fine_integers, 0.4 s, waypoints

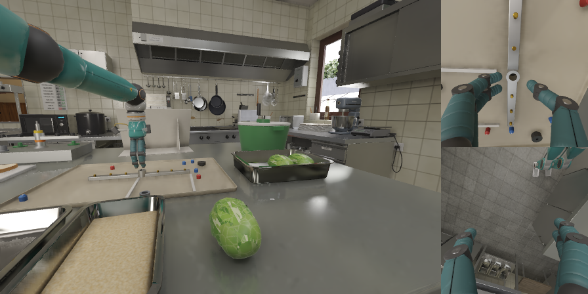R 385 -456 444, 0 0 -100, 0 100 0, 126, tips 0 -75 146, 12 74 147, -12 74 147. L 421 723 62, 4 4 -100, 53 85 6, 41, tips 0 29 145, 12 -29 147, -12 -29 147. Base. Head 45 10. Camera 173 66 227, 70 70 -17, 71 -71 0
38535,-45595,44411,-6,-31387,27,12610,0,-7489,14559,1151,7363,14674,-1152,7363,14674,42117,72271,6216,8590,29887,809,4095,0,2942,14547,1151,-2851,14702,-1151,-2876,14689,0,0,0,7842,1746

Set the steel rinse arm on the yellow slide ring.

38521,-45612,44415,-6,-31386,28,12610,0,-7489,14559,1151,7363,14674,-1152,7363,14674,42045,72324,5665,8613,29890,885,4111,0,2980,14584,1151,-2841,14709,-1151,-2879,14714,-20,0,0,7842,1746
